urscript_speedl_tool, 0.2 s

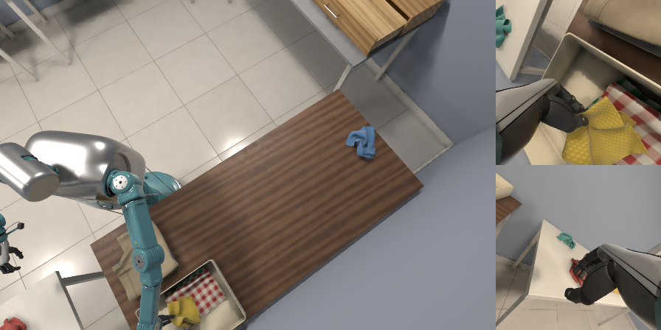R -1033 1294 -67, 4 94 -34, 9 -34 -94, 33, tips 15 23 124, 21 70 126, 4 71 125. L -357 1419 -318, 57 81 9, 70 -54 47, 0, tips 14 -36 125, 22 -48 125, 4 -48 125. Base. Camera 1487, 0 96 29, 100 0 0

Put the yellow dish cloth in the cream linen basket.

speedl(in_tool([0.000, 0.000, 0.000, 0.00, 0.00, 0.00]), a=5) # right
rq_move(166) # right
set_thumb([0.000, 0.000, 0.000]) # right
set_index([0.000, 0.000, 0.000]) # right
set_middle([0.000, 0.000, 0.000]) # right
speedl(in_tool([0.005, -0.020, 0.003, -0.45, -0.06, 0.11]), a=5) # left
rq_move(255) # left
set_thumb([0.000, 0.000, 0.000]) # left
set_index([0.000, 0.000, 0.000]) # left
set_middle([0.000, 0.000, 0.000]) # left
set_base([0.000, 0.000, 0.00])
